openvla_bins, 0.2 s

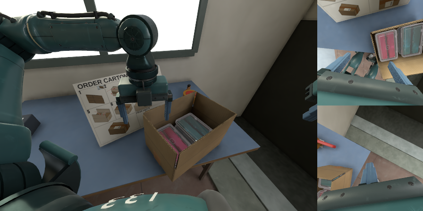R 443 31 333, 19 56 81, 82 36 -44, 0. L -36 35 339, 0 78 62, 99 -7 10, 110. Base. Head 23 39. Camera 491, 0 -78 -63

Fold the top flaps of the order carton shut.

128 128 128 128 128 128 0 128 128 128 128 128 128 255 145 101 145 128 128
